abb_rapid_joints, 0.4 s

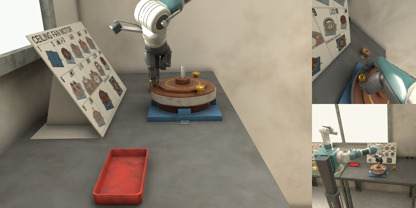R joints 88 57 -116 91 -121 87 -46, 516 -406 97, -1 0 -100, -3 -100 0, 19, tips 13 29 124, 25 63 125, 7 63 126, -9 41 58, -21 41 53. Torso joints 758. Base. Camera 458 461 332, 6 -94 -34, -100 -5 -4
MoveAbsJ [88.0,57.3,-115.8,91.1,-120.8,87.2,-46.0], vmax, fine, tool0;
g_MoveTo 19.4;
Set_thumb [13.3,28.6,124.4];
Set_index [24.9,63.1,125.2];
Set_middle [7.3,62.9,125.9];
Set_ring [-9.4,41.1,58.2];
Set_little [-21.3,40.6,52.8];
Set_torso [757.6];
Set_base [0.0,0.0,0.0];

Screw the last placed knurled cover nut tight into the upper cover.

MoveAbsJ [88.0,57.2,-115.7,90.9,-120.7,87.3,-45.8], vmax, fine, tool0;
g_MoveTo 32.4;
Set_thumb [14.8,20.8,124.5];
Set_index [24.4,71.6,125.2];
Set_middle [6.8,72.9,125.6];
Set_ring [-9.4,40.6,60.7];
Set_little [-21.3,40.6,54.8];
Set_base [0.1,0.0,0.0];
